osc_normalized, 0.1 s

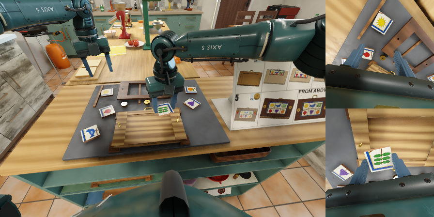R 451 20 88, 1 1 -100, -38 93 1, 55. L 585 289 153, -1 -1 -100, 59 -81 0, 69. Base. Camera 112 5 404, 72 4 -69, 6 -100 0

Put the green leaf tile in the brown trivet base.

[-0.003, 0.007, -0.045, -0.002, 0.001, -0.051, 0.18, 0.044, 0.030, -0.092, -0.001, 0.005, 0.293, -0.25, 0.000, 0.000, 0.000]
